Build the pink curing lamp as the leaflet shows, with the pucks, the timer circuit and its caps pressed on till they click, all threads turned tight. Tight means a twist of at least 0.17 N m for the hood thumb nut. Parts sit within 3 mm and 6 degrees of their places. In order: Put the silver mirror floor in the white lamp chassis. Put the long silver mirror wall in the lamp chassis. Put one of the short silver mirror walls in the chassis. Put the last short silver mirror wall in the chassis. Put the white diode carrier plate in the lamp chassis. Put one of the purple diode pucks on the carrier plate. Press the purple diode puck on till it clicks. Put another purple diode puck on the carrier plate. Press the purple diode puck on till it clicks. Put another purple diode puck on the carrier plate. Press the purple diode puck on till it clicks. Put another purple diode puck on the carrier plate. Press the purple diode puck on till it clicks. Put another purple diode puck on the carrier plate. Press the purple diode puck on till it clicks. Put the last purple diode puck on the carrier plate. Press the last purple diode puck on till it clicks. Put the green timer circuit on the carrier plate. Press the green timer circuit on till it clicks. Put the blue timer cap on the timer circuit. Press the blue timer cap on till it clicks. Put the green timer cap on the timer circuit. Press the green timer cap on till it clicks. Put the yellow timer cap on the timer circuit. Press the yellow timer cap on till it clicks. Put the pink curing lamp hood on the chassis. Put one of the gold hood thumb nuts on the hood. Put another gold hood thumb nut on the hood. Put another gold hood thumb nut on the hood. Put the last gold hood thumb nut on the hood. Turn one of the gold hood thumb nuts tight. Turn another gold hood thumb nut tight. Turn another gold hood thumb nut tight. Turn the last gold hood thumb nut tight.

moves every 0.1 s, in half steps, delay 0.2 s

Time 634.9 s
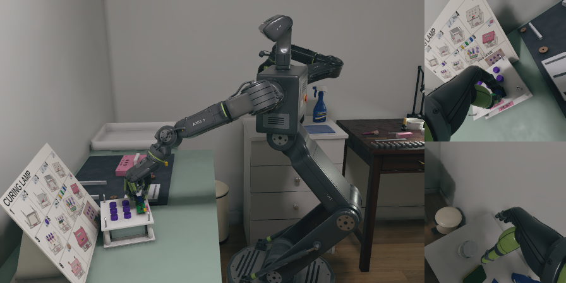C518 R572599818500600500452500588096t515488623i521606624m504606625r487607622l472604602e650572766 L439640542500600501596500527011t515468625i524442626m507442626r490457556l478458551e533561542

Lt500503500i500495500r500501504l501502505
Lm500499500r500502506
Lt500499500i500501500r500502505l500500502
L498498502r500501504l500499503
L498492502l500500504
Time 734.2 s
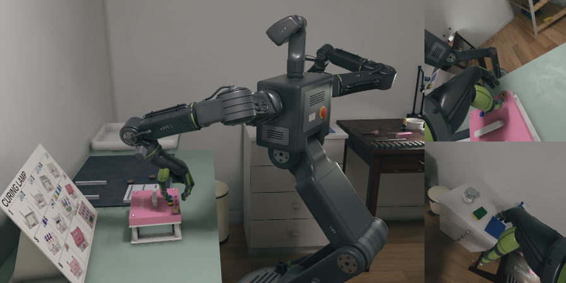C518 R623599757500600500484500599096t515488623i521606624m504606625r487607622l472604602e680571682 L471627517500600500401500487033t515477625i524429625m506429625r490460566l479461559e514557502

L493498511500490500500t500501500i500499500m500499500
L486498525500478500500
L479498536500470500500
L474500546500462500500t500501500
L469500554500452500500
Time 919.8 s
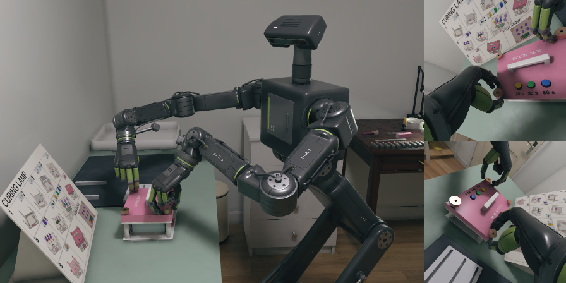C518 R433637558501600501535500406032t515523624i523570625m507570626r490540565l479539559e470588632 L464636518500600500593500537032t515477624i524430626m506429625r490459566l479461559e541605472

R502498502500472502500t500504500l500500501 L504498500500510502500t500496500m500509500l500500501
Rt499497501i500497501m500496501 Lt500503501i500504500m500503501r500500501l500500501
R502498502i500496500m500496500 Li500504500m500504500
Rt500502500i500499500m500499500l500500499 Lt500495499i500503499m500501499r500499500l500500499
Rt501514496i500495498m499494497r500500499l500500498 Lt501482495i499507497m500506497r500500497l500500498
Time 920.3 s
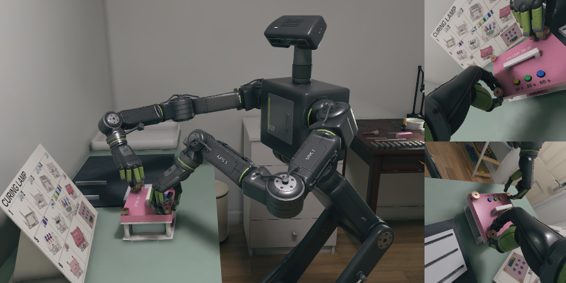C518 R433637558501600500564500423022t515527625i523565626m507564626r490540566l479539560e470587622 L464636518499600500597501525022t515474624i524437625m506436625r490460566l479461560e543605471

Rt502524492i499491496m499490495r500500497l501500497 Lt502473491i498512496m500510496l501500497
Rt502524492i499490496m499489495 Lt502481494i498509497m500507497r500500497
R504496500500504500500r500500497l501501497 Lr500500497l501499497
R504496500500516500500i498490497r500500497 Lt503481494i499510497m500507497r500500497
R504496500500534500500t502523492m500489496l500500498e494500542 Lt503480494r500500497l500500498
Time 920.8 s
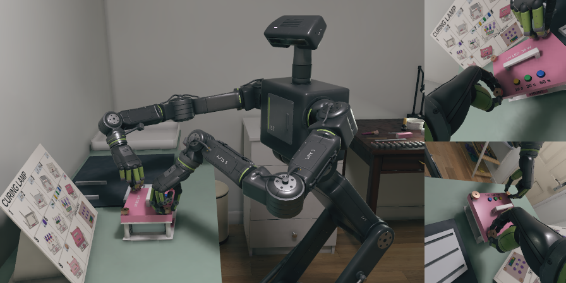C518 R433637558501600501564500423015t515531624i524562624m506561624r491540563l479539557e470587623 L464636518499600500597501525017t515470624i523439625m506439624r490460563l479461557e543605471

R502496500500554500500t503525491i498489497r500500497l500500498 Lt503479493r500500497l500500498
R502496500500564500500t505526490i498489496m500488495l500500498 Ll500500498
R502496500498556500500t507526490r499501497l500501498 Lm499508497r500499497l500499498
R502496500498540500500t509526490l500501498
R502496500500520500500 Lt503476492i497512496m499509496l500499498
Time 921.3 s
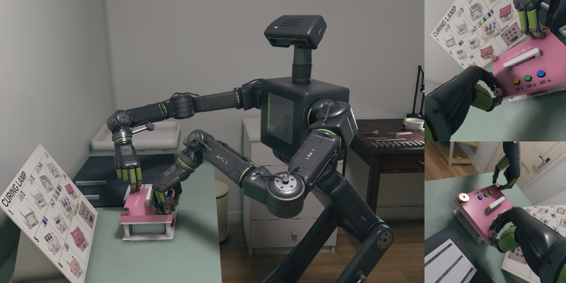C518 R433637558501600501527501404014t510531623i524561624m506561625r491540559l479540554e470588639 L464636518499600500597501525016t515470624i524439625m506439624r490460559l479460553e543605471

Rt512525490r500501499l500501499 Lt504474490i497513495m500510495r499499499
R502496500500502500500 Ll500499499
Lm500510496r499499499
Rt512524491r500501499l500501499 Lr500498499
R502496500500504500500
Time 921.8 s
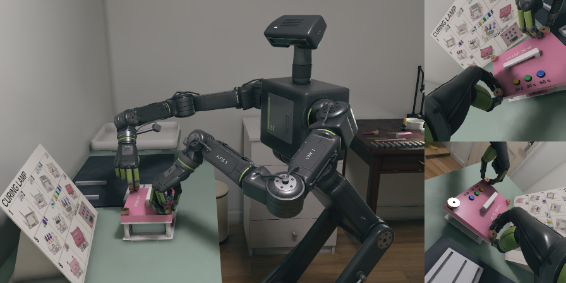C518 R433637558502600501514501401014t510531623i524561624m506561625r490542557l478541552e471588641 L464636518499600500597501525016t515470624i523439625m506439624r490458556l478459551e543605471

R502496500500518500500
R502496500500532500500t513524491
R502496500500536502500e502484524
R504496500500534502500
R504496500500520500500
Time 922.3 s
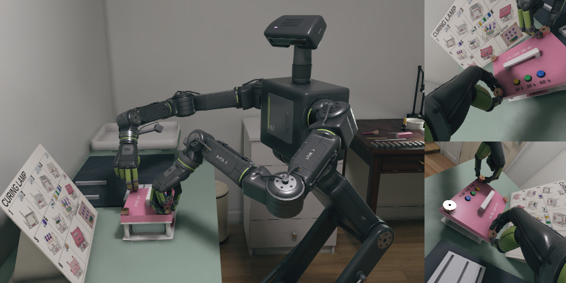C518 R433637558502600501498501400014t511531623i524561624m506561625r490542556l478542551e471587645 L464636518499600500597501525016t515470624i523439625m506439624r490457556l478458551e543605471

Rt514524491r500501500
R502496500500502500500
hold
R504496498t513524491m500491495
R504496498500506500500
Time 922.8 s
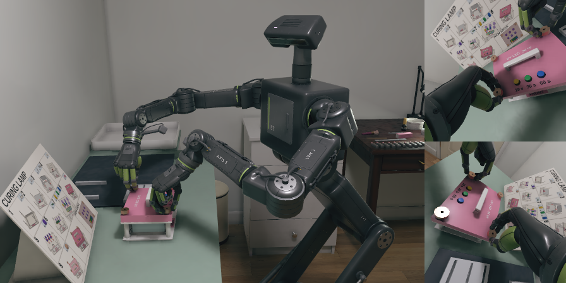C518 R433637558501600501486501401014t513531624i524561624m506559624r490543556l478542551e471586647 L464636518499600500597501525016t515470624i523439625m506439624r490457556l478458551e543605471

R504496498500520500500
R504496498500534500500
R506496499500538500500t513526489i497486495m499493497
R506496497500532500500
R504496496500518500500
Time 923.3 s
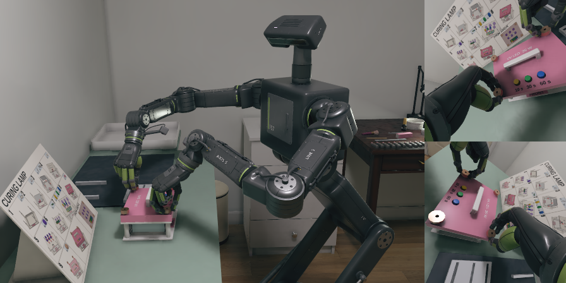C518 R433637559501600501469501405013t513531624i525562625m506557623r490543556l478542551e472584649 L464636518499600500597501525016t515470624i523439625m506439624r490457556l478458551e543605471

hold
Rt515526489m500496498
hold
Rt510516495i497491497m500498499 Lt503484495i499508497m500507497
Rt502503500i499498500m500499500 Lt500497500i500501500m500501500
Rt500498500i500502500m500502500 Lt500502500i500498500m500498500
R504496496t501497500i501504500m500504500 Lt500503500i500496500m500496500
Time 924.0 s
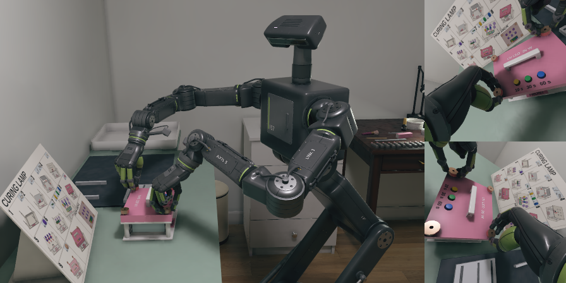C518 R433637559501600501459501409013t512531624i524562625m505556623r490543556l478542551e472583650 L464636518499600500597501525017t515471624i524439625m506439624r490457556l478458551e543605471

Rt502494500i501508500m500510501r500499501l500499501 Lt500506500i500493500m500493500r500501501l500501501
Rt504495500i500506500m500510502r500500503l501498504 Li500493500m500493500r500501502
Rt504496500i499503500m501508502r500498506l500499503 Lt501503500r500502506l501502505
Rt502499500r500499503l501498505 Lm500498501r500501504l501501504
R502500502500494500500m501503500r500497504l500500503 L502492500r500501507
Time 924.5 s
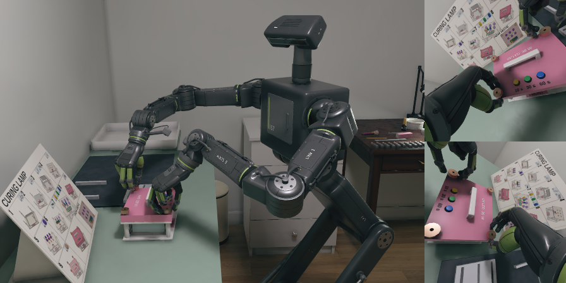C518 R433637558501600501459501409029t514524624i525570625m505567624r490543558l478541553e472583649 L464636518499600500597501525031t514477624i524431625m506431625r490458557l478459552e543605471

R502498500500482500500m500502500r500498504l500500503 L502476500r500501505l501501503
R502498500500470500500i500501500l500500502 L500460502r500501503
R502496500500466500500 L498454502r500500502l500501502
R502498500500470500500t500504500i500496500m500496500r500501502l501499502 L484460501500496500500t500499500r500500501l500500502
Ri500496500 L458478498500490498500
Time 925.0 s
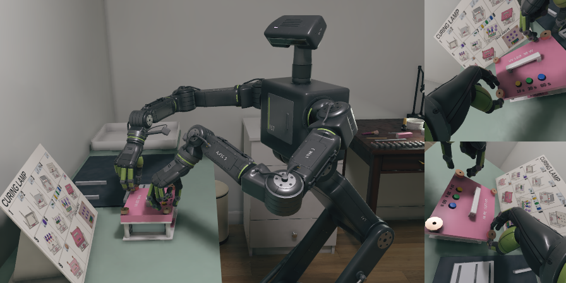C518 R433637558501600501474501403032t515523624i524570625m506570625r490539565l478540558e471585648 L464630518499600500597501525033t515477624i524430625m506430626r490460565l479461558e541602471

Rt500507500i500493500 L434490498500486500500
Rt500505499i499499500r500500499 L424496499500484500500e450482544
Rt501514496i499496499m500495498r500500497l500500498 L420498499500482500500e450478548
Rt502523492i498493497m500491496 L420498499500482502500
Rt503525491i499491497m500490496r500500497l501500497 L430500498500484502500
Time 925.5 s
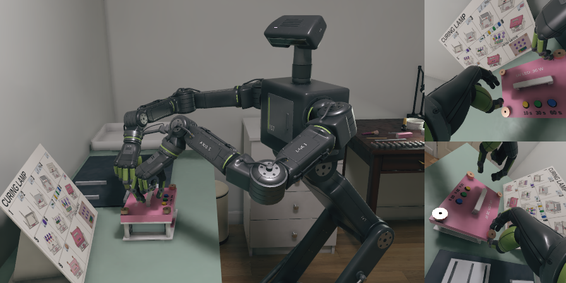C518 R433637558502600501484501401023t515527624i524565625m506566625r490540566l479539559e471586647 L448626518501600501593499536032t515477624i524430625m506430626r490460566l479461559e529597481

Rt503524491i499489496m500491497r500500497 L452508498500490502500
Ri499488497l501501498 L472512498500494502500
Ri498487496m499491497r500500497l500500498 L490506497
Rt504524491l500500498 L500500498
Ri498488496r499500497l500500498 L502498498
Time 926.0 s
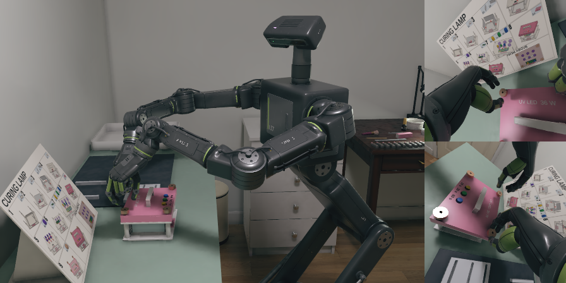C518 R433637558502600501484501401015t514532623i524563624m507561623r491540561l479540556e471586647 L434628519501600501589499545032t515476624i524430625m506430626r490460566l479461559e522595490

hold
Rr500501498l500501498 L502498498
hold
hold
Rt505525491r499501499l500501499
hold
hold
Rr500502499
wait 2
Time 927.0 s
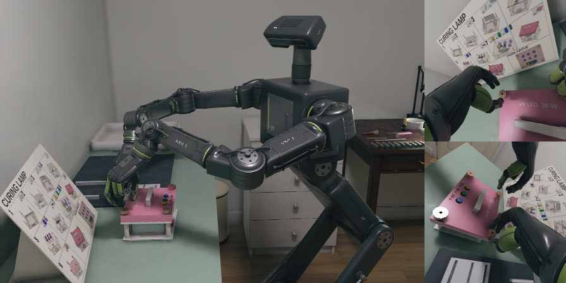C518 R433637558502600501484501401015t514532623i524563624m506560623r490543556l478542551e471586647 L433629518500600501589500545032t515476624i524430625m506430626r490460566l479461559e522595490

hold
L504498498
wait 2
L502508498
L502518498
L502522498
L502522498
L502520498
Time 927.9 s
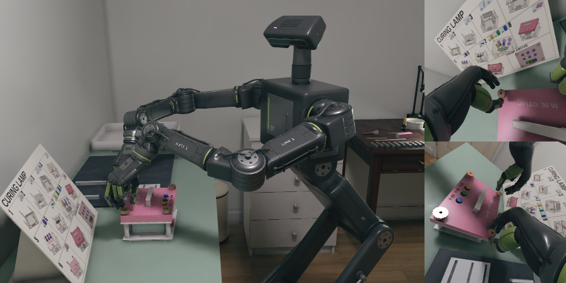C518 R433637558502600501484501401015t514532624i524563625m506561623r490543556l478542551e471586647 L433632518500600501589500545032t515476624i524430625m506430626r490460566l479461559e522597490

L504516500t500495500i500505500m500506499
L504508500t500491500i500510500
L504502498t500496500i500504500m500505500
Lt500496500i500504500m500504500
Lt499500500i500501500m500499500
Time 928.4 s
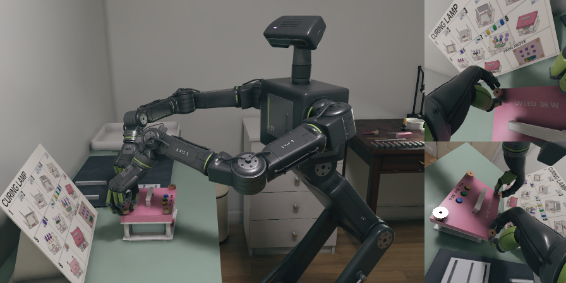C518 R433637558502600501484501401015t514532623i524563625m506561623r490543556l478542551e471586647 L433636518500600501589500545020t515471624i524437625m506435625r490460566l479461559e523599491

L502498498t500490497i499506498m500504498r500500499l500499499
Lt502480493i498510497m499508496r500500497l501500498
Lt502480493l501500497
Rt506525490i497487496 L502496498500502502500m500508497r500500497l501500497
L502496496500514502500t502479493i499511497m500509497r500500497
L502496496500530500500t502477491i498512496m500510496r500500497l500500498
L502496498500548500500t502474490i498513496m500511496r500500497l500500498
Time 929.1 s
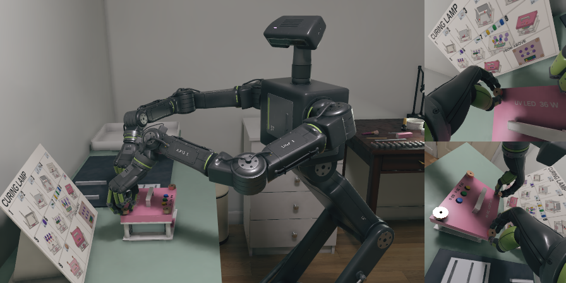C518 R433637559501600501484501401015t515532623i523564625m505561623r490543556l478542551e471586647 L433636518500600501590500543016t516469624i523438625m506437624r490460563l479461556e523599490

L502496498500560500500t500474490i498513495m500510496r500500497l500499498e514494475
L502496498500554500500l500499498
L502496500502538502500t496474490r500499498l500499498
L502496502502520502500
L502496502500508500500t493475490m500507497r500499498l500499499
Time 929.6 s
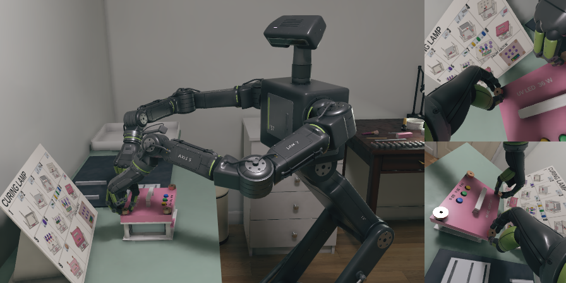C518 R433637558502600501484501401015t515532624i523564625m505560623r490543556l478542551e471586647 L433636518500600500600500501015t522468624i524438625m506440624r490460559l479460553e527599484

hold
hold
Lt492475490r499499499l500499499
hold
Lt491475489r499498499
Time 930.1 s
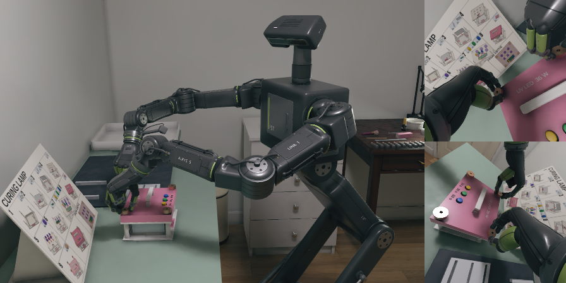C518 R433637558501600501484501401015t515532624i523564625m505560623r490543556l478542551e471586647 L433636518500600500600500496015t521468624i524438625m506440624r490459557l478459551e527599484

hold
L502496498502504500500
L502498498502514500500
L502498496500526500500t492476490i497511496m500511495
L504496496500532500500
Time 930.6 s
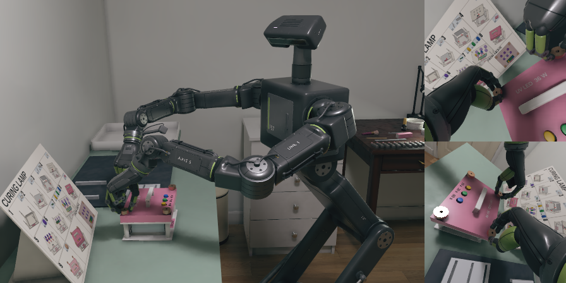C518 R433637558502600501484501401015t515532624i523564625m505560623r490543556l478542551e471586647 L433636518500600501600500493014t518467623i525439625m506437625r490457556l478458551e527599484

L504496496500532500500
L502496496500520500500
hold
Lt491477490m501512494
hold
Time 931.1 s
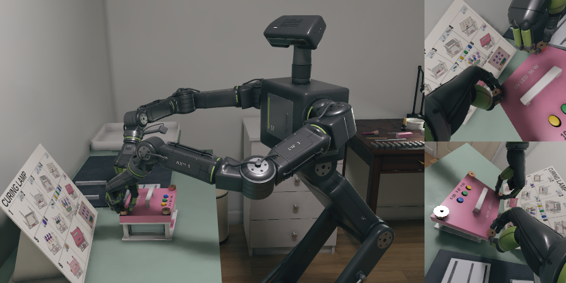C518 R433637558502600501484501401015t515532623i523564625m505560623r490543556l478542551e471586647 L433636518500600501596500472014t518467623i523440624m505437625r490457556l478458551e527599484

hold
L504496498500514500500
Rt504524491i498485495 L504496498500526500500
L504496498500528500500t490477491m500513495
L504496498500528500500
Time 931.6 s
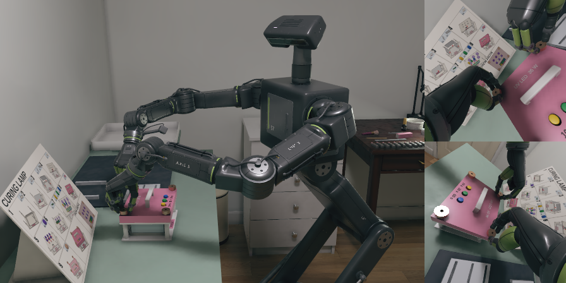C518 R433637558502600501484501401015t515532623i523564625m505560623r490543556l478542551e471586647 L433636518500600501594500466014t518467623i523440624m506436624r490457556l478458551e527599484

L504496498500518500500
Lt489477490
hold
hold
L504498500500514500500
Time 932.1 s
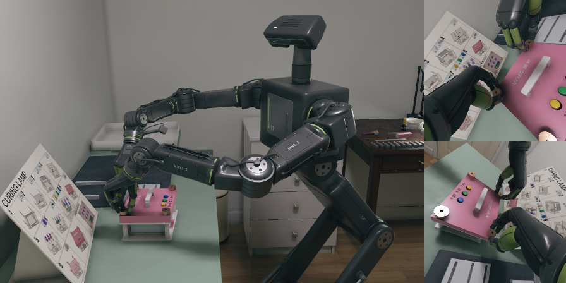C518 R433637558502600501484501401015t515532624i523564625m505560623r490543556l478542551e471586647 L433636518500600501588500453015t517467624i523440625m505436625r490457556l478458551e526598485

L504498502500526500500t499478491
L504498502500530500500
L504498502500528500500t501478491i498512496
L504498504500518500500
hold
